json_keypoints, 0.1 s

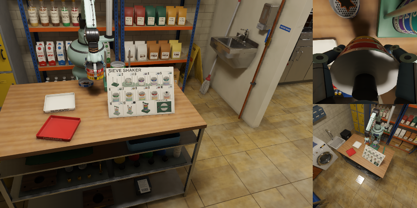R 498 -140 172, 0 0 -100, 75 66 0, 99, tips 0 -58 146, 50 28 147, -49 28 146. Base. Camera 1791 -581 879, -66 49 -57, 55 83 8
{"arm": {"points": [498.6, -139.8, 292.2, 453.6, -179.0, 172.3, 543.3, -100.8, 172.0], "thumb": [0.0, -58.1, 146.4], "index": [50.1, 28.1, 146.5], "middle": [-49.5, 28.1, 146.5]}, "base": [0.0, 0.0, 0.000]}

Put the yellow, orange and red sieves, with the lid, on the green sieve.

{"arm": {"points": [501.9, -111.4, 335.2, 462.1, -145.4, 215.3, 540.6, -77.0, 215.1], "thumb": [0.0, -41.2, 145.5], "index": [26.5, 15.4, 143.6], "middle": [-25.6, 14.4, 143.4]}, "base": [-0.1, 0.0, 0.000]}
